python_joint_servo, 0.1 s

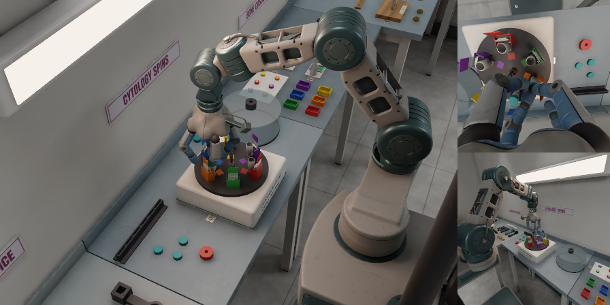R joints 90 -104 31 88 0 61 -25, 481 -59 163, 0 0 -100, 77 64 0, 51, tips 0 -26 158, 8 0 156, 0 44 157, -8 0 156. Torso joints 592. Base. Camera 25 736 1055, 33 -64 -69, -89 -45 -1
arm.servo_j([1.567, -1.812, 0.539, 1.535, -0.006, 1.070, -0.440])
arm.gripper.move(0.051)
arm.move_thumb(0.000, -0.026, 0.158)
arm.move_index(0.008, 0.000, 0.156)
arm.move_middle(0.000, 0.044, 0.157)
arm.move_ring(-0.008, 0.000, 0.156)
torso.move(0.592)
base.move(0.000, 0.000, 0.000)

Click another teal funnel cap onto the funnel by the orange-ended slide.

arm.servo_j([1.565, -1.808, 0.552, 1.536, -0.007, 1.055, -0.433])
arm.gripper.move(0.052)
arm.move_index(0.005, 0.000, 0.154)
arm.move_middle(0.000, 0.045, 0.157)
arm.move_ring(-0.005, 0.000, 0.154)
